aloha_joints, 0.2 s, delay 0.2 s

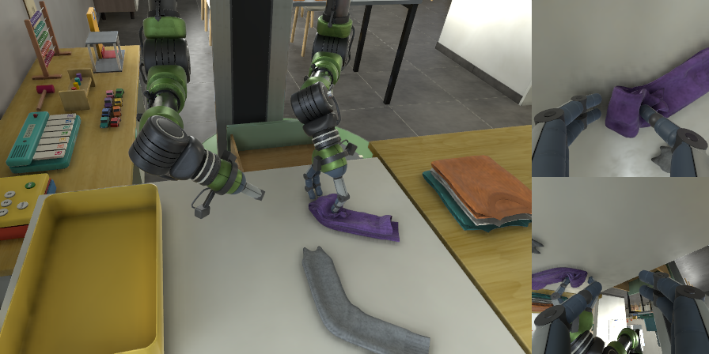R joints -6 24 74 54 -94 148, 538 -30 888, -54 34 -77, -53 -85 0, 51, tips 0 -34 146, 12 33 147, -12 33 147. L joints -18 -9 107 -35 -68 -128, 484 170 806, 8 5 -100, 86 51 9, 51, tips 0 34 145, 12 -34 146, -12 -34 146. Torso joints 644. Base. Camera 1128 -34 1416, -76 7 -64, 5 100 4
[-0.306, -0.150, 1.876, -0.612, -1.194, -2.226, 0.40, 0.000, 0.034, 0.145, 0.012, -0.034, 0.146, -0.012, -0.034, 0.146, -0.104, 0.411, 1.294, 0.946, -1.634, 2.585, 0.40, 0.000, -0.034, 0.146, 0.012, 0.033, 0.147, -0.012, 0.033, 0.147, 0.644, 0.000, 0.000, 0.000]

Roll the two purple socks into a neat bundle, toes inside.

[-0.305, -0.154, 1.854, -0.641, -1.149, -2.205, 0.30, 0.000, 0.027, 0.145, 0.012, -0.027, 0.146, -0.012, -0.027, 0.146, -0.104, 0.411, 1.294, 0.946, -1.633, 2.584, 0.40, 0.000, -0.034, 0.146, 0.012, 0.033, 0.147, -0.012, 0.033, 0.147, 0.644, 0.000, 0.000, 0.000]
